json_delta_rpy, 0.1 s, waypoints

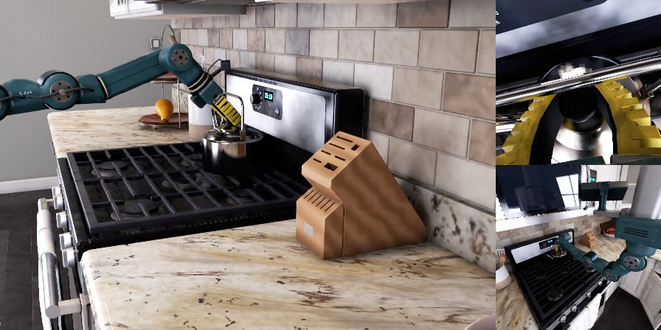R 684 17 166, 68 1 -73, 2 -100 0, 31. Base. Camera 192 -1342 411, 35 90 -25, 93 -37 0

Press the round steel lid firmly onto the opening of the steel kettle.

{"arm": {"position": {"x": 0.0, "y": 0.0, "z": -5.0}, "rotation": {"roll": -0.1, "pitch": 0.0, "yaw": -0.7}, "grip": 0.24}, "base": {"forward": 0.0, "left": 0.6, "turn_left": 0.0}}
